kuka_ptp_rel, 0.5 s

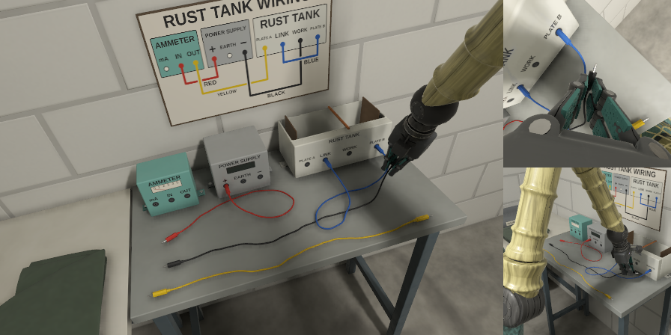R joints 162 4 -14 133 -2 -9 70, 592 -360 904, 32 -10 -94, -94 -14 -31, 10. Torso joints 498. Camera 202 278 1503, 67 -37 -64, -56 -82 -11

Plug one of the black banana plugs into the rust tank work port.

PTP_REL {A1 -0.26, A2 1.39, A3 1.75, A4 -1.41, A5 -9.24, A6 0.47, A7 -11.03}
GRIP(0.0)
